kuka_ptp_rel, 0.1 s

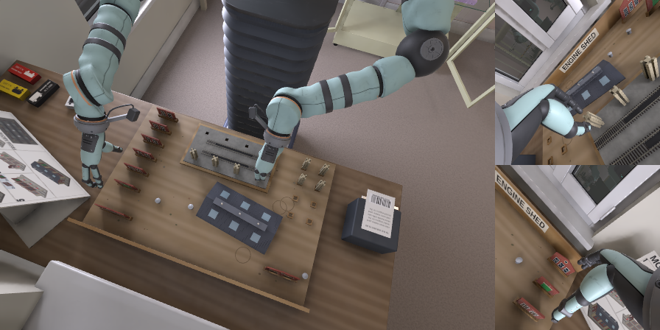R joints 44 22 -21 52 40 -61 34, 633 -246 147, 0 0 -100, 100 0 0, 81, tips 13 -10 103, 18 89 104, 3 90 105. L joints 47 32 -75 83 36 -69 100, 496 108 88, 0 -1 -100, -100 -2 0, 12, tips 12 -22 105, 13 -54 106, 6 -38 53. Torso joints 385. Base. Camera 770 132 758, -39 -9 -92, -33 94 4

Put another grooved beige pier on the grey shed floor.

R: PTP_REL {A1 0.02, A2 -0.02, A3 -0.02, A4 -0.08, A5 -0.02, A6 0.06, A7 -0.03}
L: PTP_REL {A1 0.32, A2 1.71, A3 -0.46, A4 1.85, A5 0.61, A6 -0.20, A7 0.51}
L: GRIP(20.2)
L: SET_thumb({thumb_x 0.0, thumb_y -0.9, thumb_z 0.0})
L: SET_middle({middle_x 0.0, middle_y 0.9, middle_z 0.5})
